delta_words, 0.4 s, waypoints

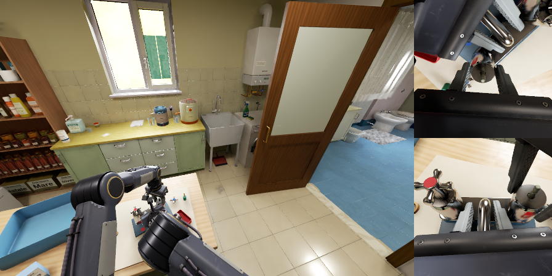R -322 747 464, -53 60 60, 74 0 67, 34. L -275 719 508, 0 100 1, -96 0 30, 44. Base. Camera 824, 0 50 86, 100 0 0

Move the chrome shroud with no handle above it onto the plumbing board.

R right 6 down 22 near 3 tipnear 2 tipright 2 L up 4 away 1 tipaway 0 close 10 B500500500
